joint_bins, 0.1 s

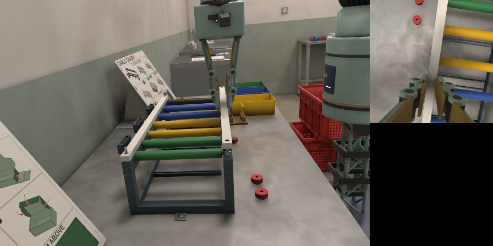R joints -43 44 103 0 33 133, 593 531 170, 0 0 -100, 100 0 0, 17. Torso joints 235. Base. Camera 599 1302 372, 13 -94 -32, -99 -10 -9

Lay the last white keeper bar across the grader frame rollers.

128 129 128 128 127 128 14 128 128 128 128
